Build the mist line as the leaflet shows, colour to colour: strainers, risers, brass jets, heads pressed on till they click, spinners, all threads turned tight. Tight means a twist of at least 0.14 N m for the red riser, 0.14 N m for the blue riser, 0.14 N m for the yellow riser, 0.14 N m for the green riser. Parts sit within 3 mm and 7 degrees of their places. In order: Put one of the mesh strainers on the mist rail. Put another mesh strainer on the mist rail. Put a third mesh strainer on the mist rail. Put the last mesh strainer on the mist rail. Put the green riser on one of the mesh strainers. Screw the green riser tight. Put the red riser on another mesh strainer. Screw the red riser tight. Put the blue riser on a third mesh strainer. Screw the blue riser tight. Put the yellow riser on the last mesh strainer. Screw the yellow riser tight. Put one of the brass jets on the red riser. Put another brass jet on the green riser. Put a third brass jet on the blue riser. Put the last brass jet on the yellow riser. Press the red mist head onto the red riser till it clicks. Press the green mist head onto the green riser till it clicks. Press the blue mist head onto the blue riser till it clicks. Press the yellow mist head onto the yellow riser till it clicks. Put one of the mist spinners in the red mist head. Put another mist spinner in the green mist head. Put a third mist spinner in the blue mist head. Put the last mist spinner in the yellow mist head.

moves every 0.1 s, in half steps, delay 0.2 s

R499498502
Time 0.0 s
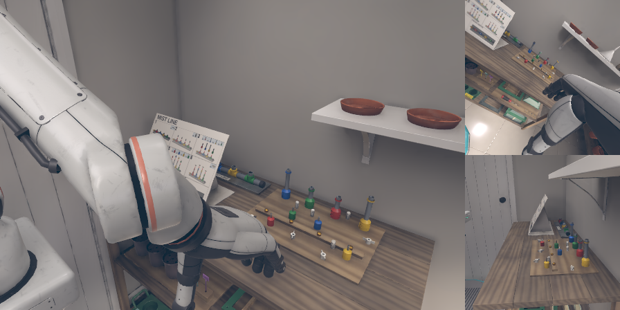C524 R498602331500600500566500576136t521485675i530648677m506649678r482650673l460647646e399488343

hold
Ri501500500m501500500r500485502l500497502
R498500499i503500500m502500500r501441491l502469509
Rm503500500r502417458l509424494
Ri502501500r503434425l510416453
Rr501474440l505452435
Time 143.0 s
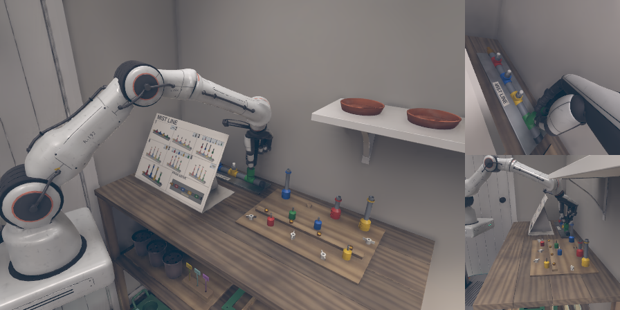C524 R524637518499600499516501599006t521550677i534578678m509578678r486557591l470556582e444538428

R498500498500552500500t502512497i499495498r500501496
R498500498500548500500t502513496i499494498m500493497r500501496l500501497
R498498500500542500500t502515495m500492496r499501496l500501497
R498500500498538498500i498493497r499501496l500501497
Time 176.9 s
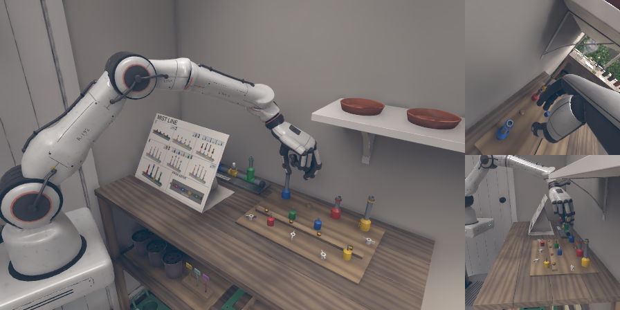C524 R564623471508600505591495458043t521534677i534598678m509598678r486558593l469555584e441533423

R580520443500508490500
R583528458500508492500
R584534473500506492500
R564538489499504494500
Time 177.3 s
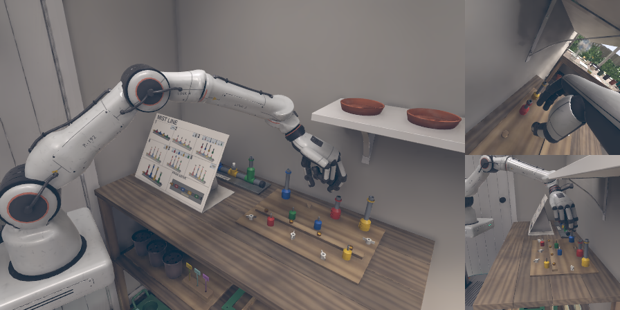C524 R581627458514599505588490453043t521534677i534598678m509598678r486558593l469555584e450540420

R535536499
R515522505
hold
hold
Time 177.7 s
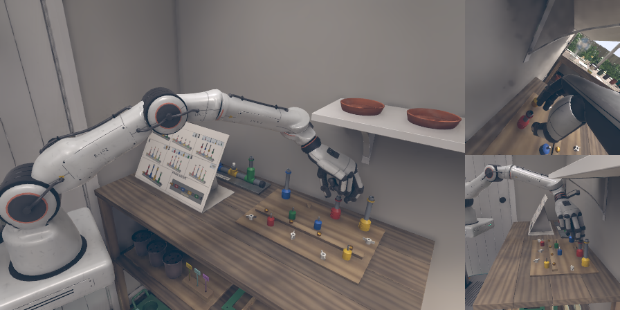C524 R594636455516599504586488451043t521534677i534598678m509598678r486558593l469555584e460555422

hold
hold
hold
hold
R502514509
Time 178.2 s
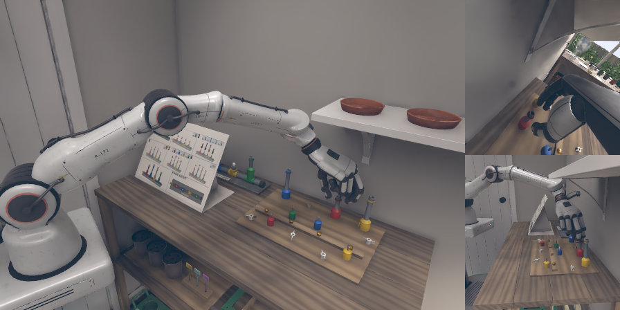C524 R594636456517598504586487451043t521534677i534598678m509598678r486558593l469555584e460555422

R506532518
R508542520
R508538518
R506528511
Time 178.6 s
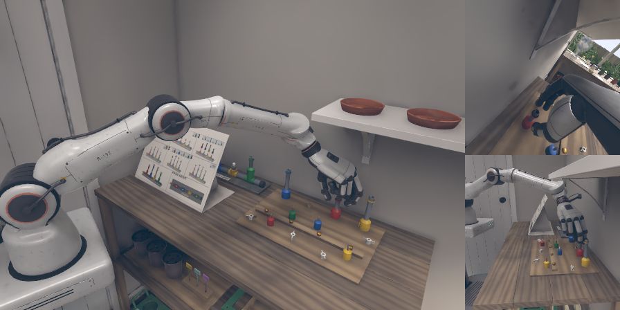C524 R595642459517599504586487451043t521534677i534598678m509598678r486558593l469555584e462561424

R501520504
R498510500
hold
hold
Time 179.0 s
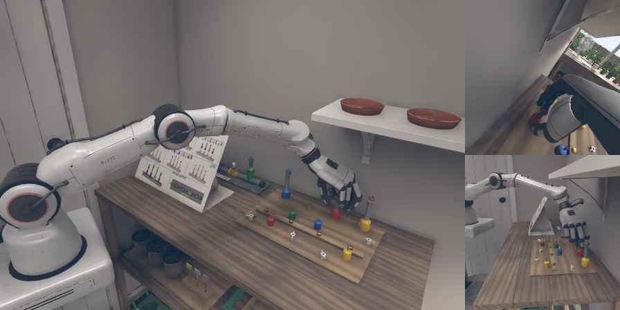C524 R596647461517598504586487451043t521534677i534598678m509598678r486558593l469555584e463565425

hold
hold
Rt501506500i500493500m500495500
hold
Rt500506500i500493500m500495500
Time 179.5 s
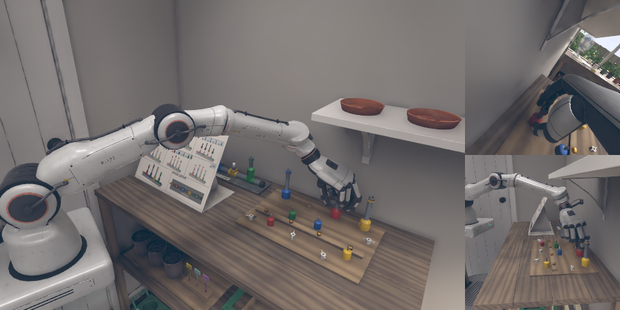C524 R596647461517598504586487451040t521536677i534597679m509597678r486558593l469555584e463565425

Rt500505500i500493500m500495500
Rt500505500i500493500m500495500
Rt500505500i500493500m500495500
Rt500505499i499493499m500495500
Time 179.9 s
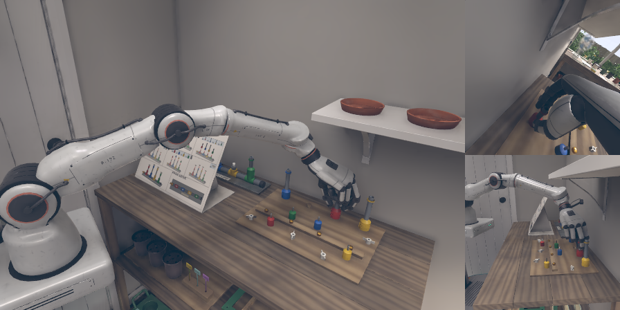C524 R596647461517598504586487451023t522543677i534586679m509589678r486558593l469555584e463565425

Rt500505499i499493499m500495500
Rt500505500i500494500m500495500
Ri500495500m500495500
Rt500499500i500495500m500495500
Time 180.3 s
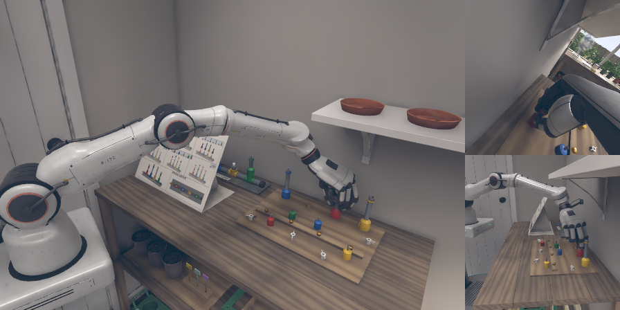C524 R596647461517598504586487451010t522549676i534578678m509583678r486558593l469555584e463565425

Rt500501500i500498500m500499500
Rt500508498i499497499m500498499r500500499l501500499
Rt501515496i499496498m500497498r500500496l501501496
Rt501517495i498493497m499494497
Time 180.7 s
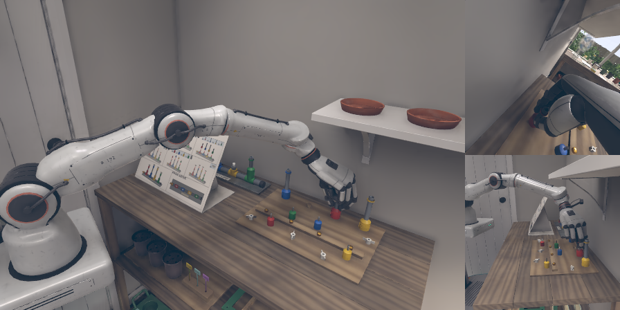C524 R596647461517598504586487451007t521549677i534576679m509580678r486558593l470555584e463565425

Rr500500496l501501496
R498488498i498492497m499492496r500500496l501501497
R498468498m500492497r500500496l501501497
R493452496t502515495i499493498r499501496l500501497
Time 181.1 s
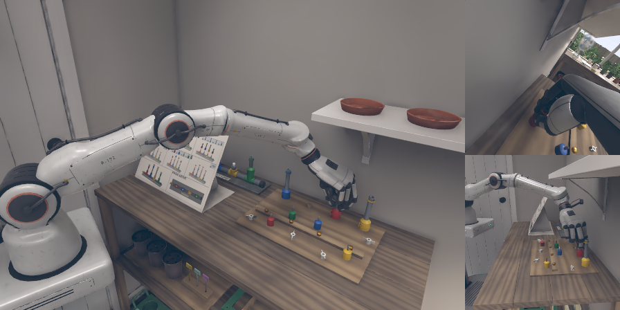C524 R596647461517598504586487451004t521552676i534574678m508580678r486558588l470557579e463565425

R481448492500498498500m500493497r499501496l500500497
R460450494498496498500i498494498r500501496l500501497
R437446499498494498500t501511497i498497499m500495498r500501496l500501497
R420444510498492498500t501513496i498496498m500494497
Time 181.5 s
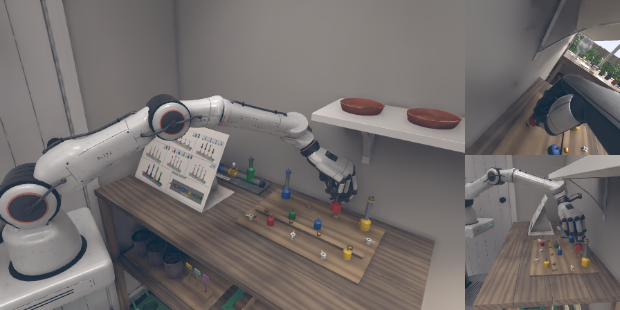C524 R592637459518598504587486452004t521552676i534574678m509580678r486558583l470558575e459554423

R417446523498492498500t502515496i499495498m499493497r499502498l500501498
R418446538496492499500t502515495i499494497
R419446544496492499500r500502499
R422448549496492499500i498494498m500492496
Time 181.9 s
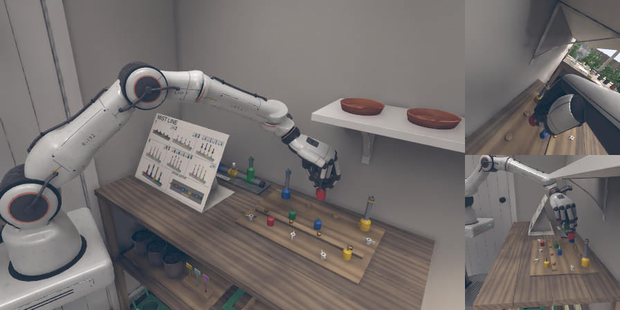C524 R577626463521598505589483457004t521552677i534574678m508580678r486560580l469559572e448539421

R425452554496492501500
R424452557498492502500
R424452559498494502500
R427456562498494502500
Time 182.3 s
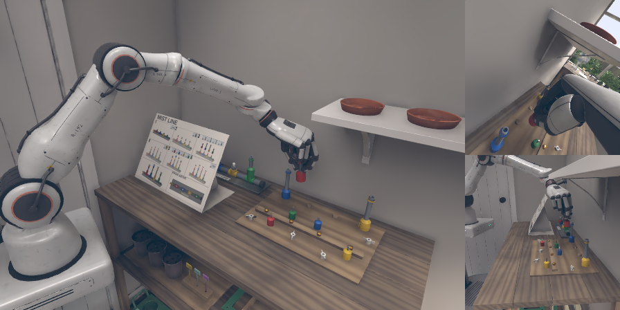C524 R561615474522597503591481463004t522552676i534574678m509580678r486561579l469560572e436528422

R431460567500492502500
R434466570501494504500
R439474577503496507500
R442486582504496509500
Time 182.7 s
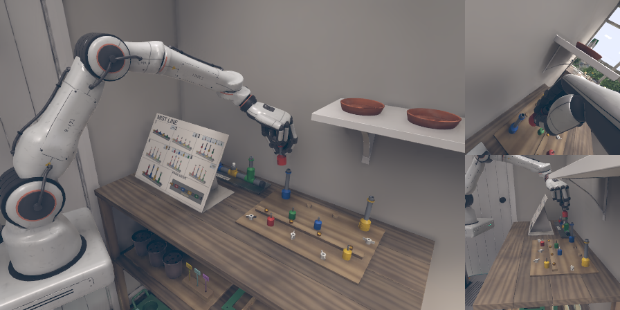C524 R544605490522598504593481468004t522552676i534574678m509580678r486561579l469560572e425522424

R438498581504496509500
R433504576503498507500
R429508573503498507500
R427512572
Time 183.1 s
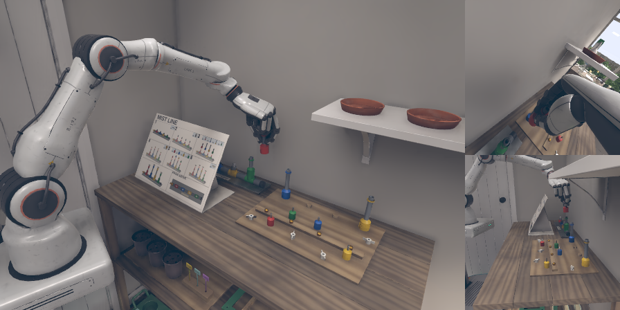C524 R532604506517598506594485469004t522552676i534574678m509580678r486561579l469560572e423524429

R426512570501498504500
R424514568
R425514566499498504500
R425516564499498504500t500515496
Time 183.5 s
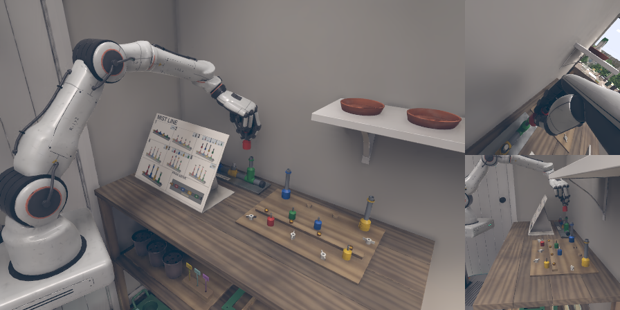C524 R514607524514599507595488470004t522552676i534574678m509580678r486561579l469560572e418528438

R425516566
R425518564501500504500
R423520563
R424524561500500502500
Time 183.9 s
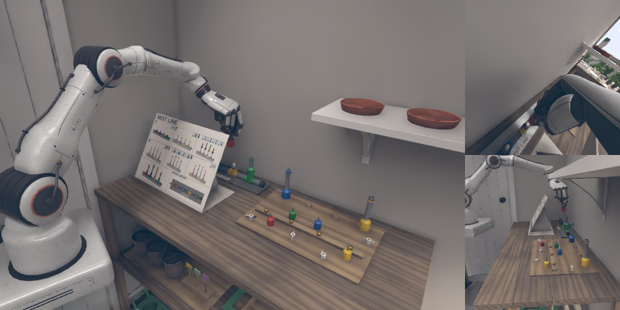C524 R497612539512599506595490470004t521552677i534574678m509580678r486561579l469560572e414533446

R422526559
R425532556498502500500
R426538550498504500500
R436542542500504500500
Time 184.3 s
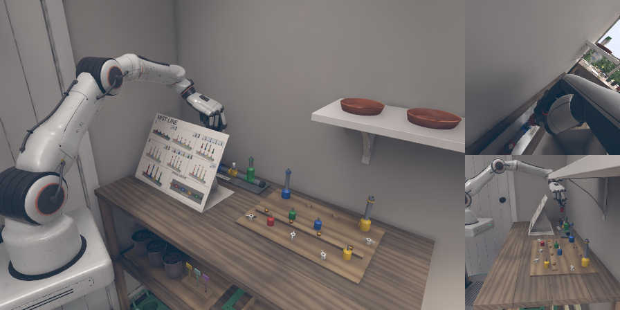C524 R480618552512599505595490469004t521552677i534574678m509580678r486561579l469560572e409542456

R458540524
R482530508500502500500
R496514501
Rt500510497i499497499m500494498
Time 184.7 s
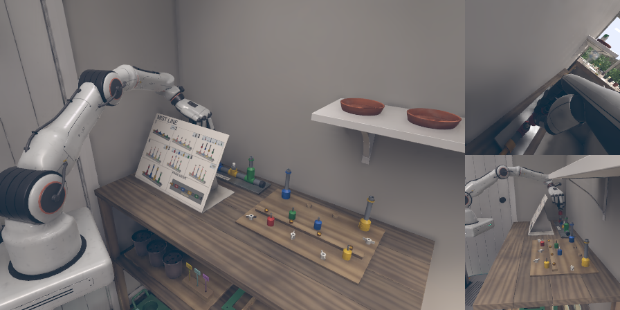C524 R471626559513599504594489467004t521552677i534574678m509580678r486561579l469560572e405549462

hold
hold
hold
hold
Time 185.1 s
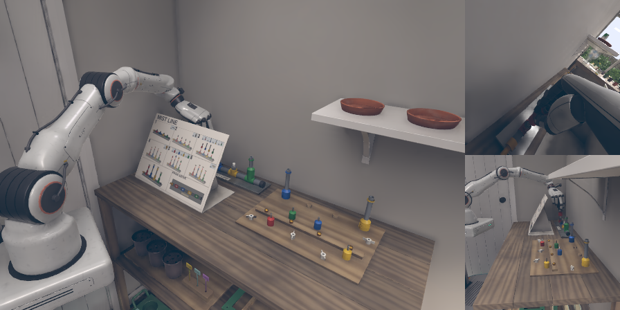C524 R470627559513599504594489467004t521552677i534575678m509581678r486561579l469560572e405551463

R499496496
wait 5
R501496496
hold
hold
hold
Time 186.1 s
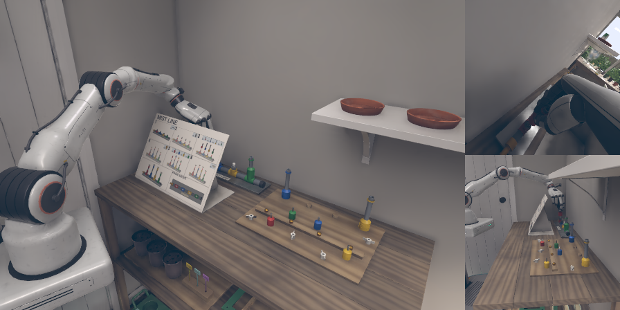C524 R470627559513599504594489467004t521552677i534574678m509581678r486561579l469560572e405550463

R500500500500498502500
R500502502499496504500
R502504502499494506500
R502504502499494506500
R500514500
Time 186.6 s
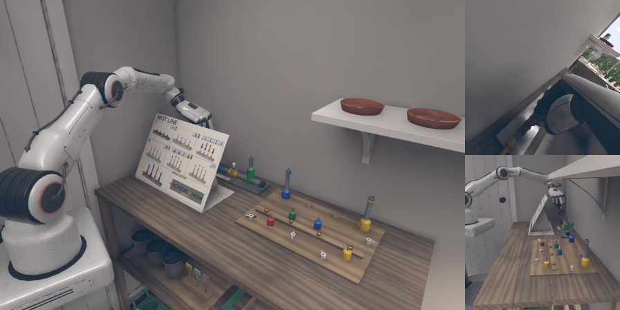C524 R470628560511599503595491469004t521552677i534574678m509581678r486561579l469560572e406551463

R498524498
R498524498
R498516498
R498514498
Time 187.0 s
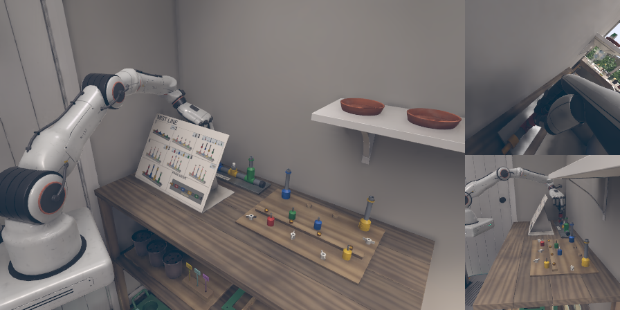C524 R471631560509600503595492471004t521552677i534575678m509581678r486561579l469560572e407552463

R498512498
R498506498
R501500496t500511496m500493497
Rt500513495i499496498m500492496
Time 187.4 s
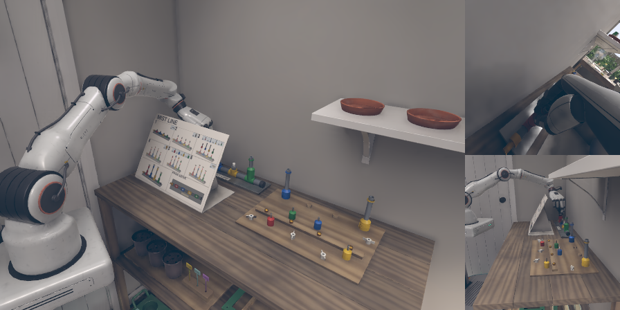C524 R470635560509600503595492471004t521552677i533574678m509580678r486561579l469560572e406553464

Rt500514495i499495498
Rt500512497i499496499m499494497
Rt500504499i500499500m500498499
R500500498500498500500t500499500i500501500m500501500
R501500496500496500500t500499500i500502500m500502500
Rt500498500i500503500m500502500
R501498496499500504500t500498500i500503500m500503500
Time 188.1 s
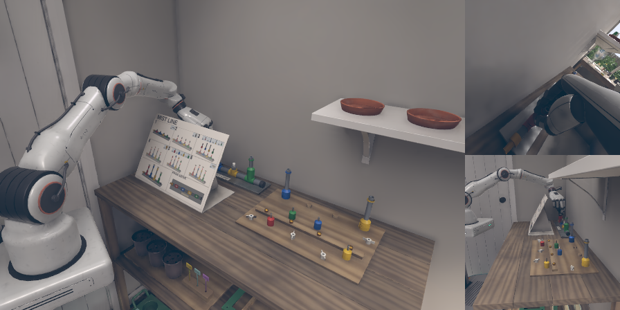C524 R470635560509600503596492472006t521550677i534574678m509581678r486561579l469560572e407552464

R501498496498500508500t500495500i500508500m500506500r500499502l500499502
R505496497496502511500t500494500i501515500m500506500
R505494497496500511500t500497500i500511500m500503500r500497508l501497507
R503496497496478507500i500504500r500498506l501498504
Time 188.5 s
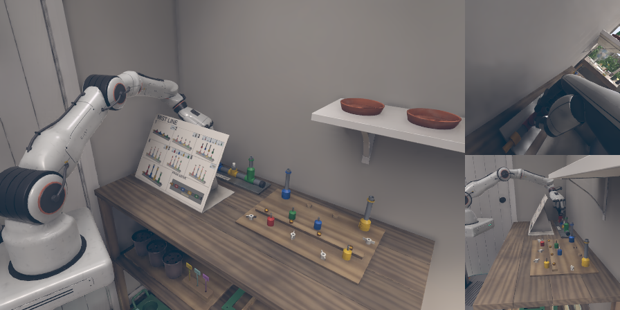C524 R471636560505600502596496473016t521546677i534581678m509586678r486560581l469559573e408555464

R499496496500452502500l501498507
R497494495502434500500r500500503l501499506
R497496495502426500500
R499496496502420500500r500500503
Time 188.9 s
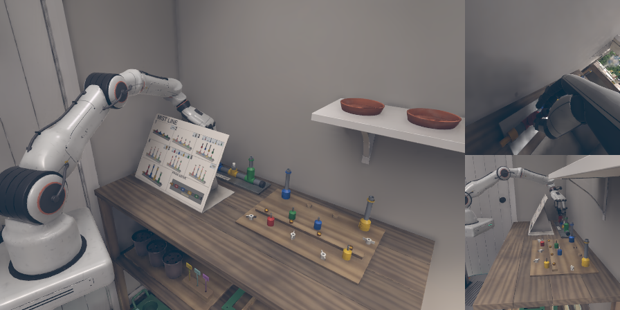C524 R471636560500600499600500496023t521544677i534588678m509588678r486558587l469556580e409544458

R499496496504414501500r500500503l500500501
R499494496504424501500
R499496494504434501500r500500503
R499496496504446501500r500499502
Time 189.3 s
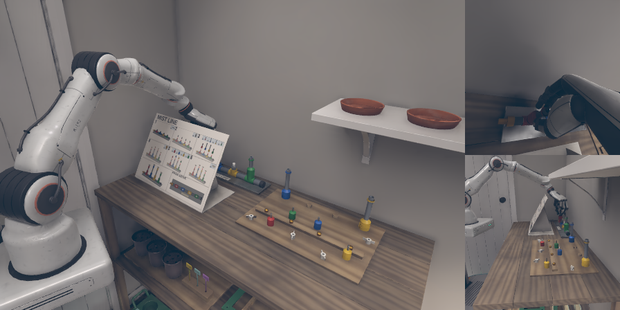C524 R471636559500600498588501547023t521544677i534588678m509588678r486558591l470555584e410534449

R501496496504454501500
R500494498504460501500
R501496496502464502500
R501496496502468502500
